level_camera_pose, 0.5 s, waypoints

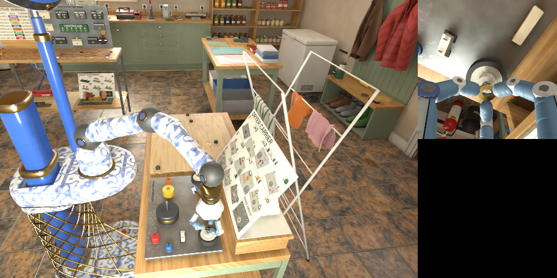R 27 759 572, 0 100 0, 99 0 14, 21, tips 0 -20 133, 15 8 133, -17 8 132. Base. Camera 837, 2 56 83, 100 -4 0
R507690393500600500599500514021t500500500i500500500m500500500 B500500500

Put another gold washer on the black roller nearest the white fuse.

R507695393500600500599500514006t500503498i495498497m505497497
